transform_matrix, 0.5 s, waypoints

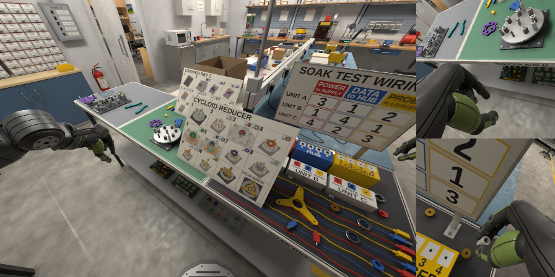R 436 -692 1024, 13 18 -97, 83 -56 0, 7, tips 15 36 125, 24 56 126, 6 60 125, -10 43 57, -22 42 52. L 432 344 1032, 1 0 -100, -99 -13 -1, 12, tips 15 -28 125, 15 -66 126, 6 -44 74, -10 -40 66, -21 -39 59. Base. Head 0 41. Camera 105 -1 1397, 75 0 -66, 0 -100 0
right matrix: 0.543 0.830 0.127 0.436 0.809 -0.558 0.183 -0.692 0.223 0.004 -0.975 1.024; gripper: 0.007; thumb: 0.015 0.036 0.125; index: 0.024 0.056 0.126; middle: 0.006 0.060 0.125; ring: -0.010 0.043 0.057; little: -0.022 0.042 0.052
left matrix: 0.135 -0.991 0.008 0.432 -0.991 -0.135 0.000 0.344 0.001 -0.008 -1.000 1.032; gripper: 0.012; thumb: 0.015 -0.028 0.125; index: 0.015 -0.066 0.126; middle: 0.006 -0.044 0.074; ring: -0.010 -0.040 0.066; little: -0.021 -0.039 0.059
base: 0.000 0.000 0.000
head: 0.001 0.721

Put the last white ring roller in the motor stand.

right matrix: 0.537 0.835 0.119 0.443 0.816 -0.550 0.178 -0.605 0.215 0.001 -0.977 1.056; gripper: 0.000; thumb: 0.015 0.044 0.122; index: 0.023 0.053 0.125; middle: 0.006 0.056 0.124; ring: -0.010 0.043 0.056; little: -0.021 0.042 0.052
left matrix: 0.135 -0.991 0.008 0.433 -0.991 -0.135 0.000 0.344 0.001 -0.008 -1.000 1.031; gripper: 0.011; index: 0.015 -0.065 0.126; middle: 0.006 -0.044 0.073
head: 0.003 0.720
